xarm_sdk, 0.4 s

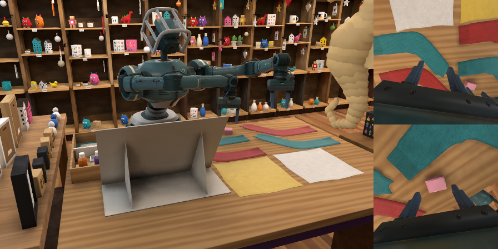R 381 174 68, 0 -1 -100, -64 -77 1, 74. L 602 290 181, 14 -10 -99, -57 -82 0, 56. Base. Camera 1496 -788 560, -80 51 -33, 54 84 -1
right.set_servo_cartesian([380.8, 173.5, 68.4, 179.5, -0.1, -40.0])
right.set_gripper_position(570)
left.set_servo_cartesian([601.8, 290.4, 180.9, -180.0, -9.7, -34.9])
left.set_gripper_position(432)
base.move(0.0, 0.0, 0.0)

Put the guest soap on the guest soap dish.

right.set_servo_cartesian([381.6, 173.5, 62.9, 179.8, 0.0, -40.1])
right.set_gripper_position(546)
left.set_servo_cartesian([601.8, 290.2, 181.0, -180.0, -9.7, -34.9])
